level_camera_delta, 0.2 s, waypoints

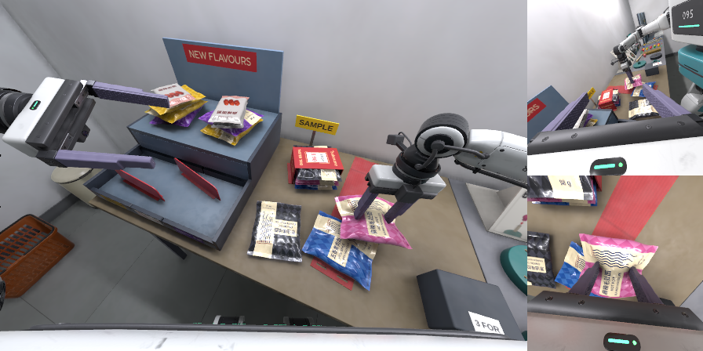R 303 442 233, -1 100 -6, 99 0 -15, 69. L -198 186 272, 97 22 11, 5 27 -96, 128. Base. Camera 1282, 0 76 65, 100 0 0

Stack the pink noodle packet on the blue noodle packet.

R437500457499537500499 L500500500 B500500500
